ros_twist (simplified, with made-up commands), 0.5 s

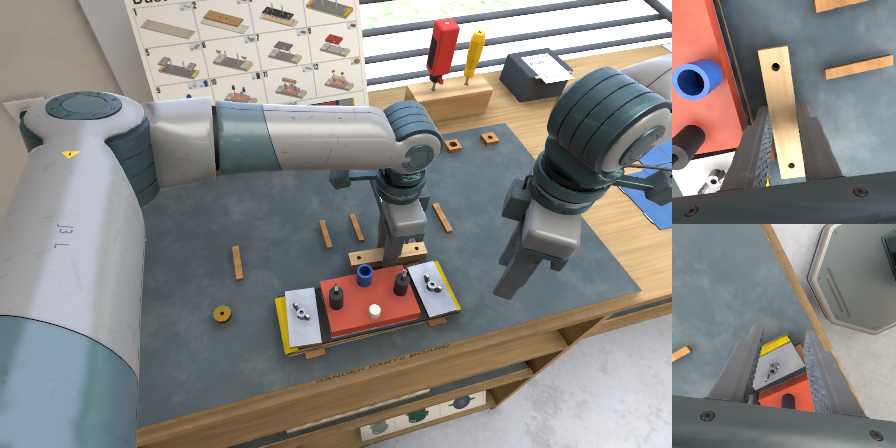R 373 -178 148, -1 0 -100, -80 60 1, 42. L 514 -65 39, 0 0 -100, 100 -8 0, 25. Base. Camera 161 124 632, 59 -16 -79, -26 -96 0

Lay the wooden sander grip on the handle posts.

right_twist: {linear: {x: 0.000, y: 0.000, z: 0.000}, angular: {x: 0.00, y: 0.00, z: 0.00}}
right_gripper: {position: 0.042}
left_twist: {linear: {x: -0.051, y: 0.056, z: 0.173}, angular: {x: 0.00, y: 0.00, z: 0.05}}
left_gripper: {position: 0.014}
cmd_vel: {linear: {x: 0.000, y: 0.000}, angular: {z: 0.000}}
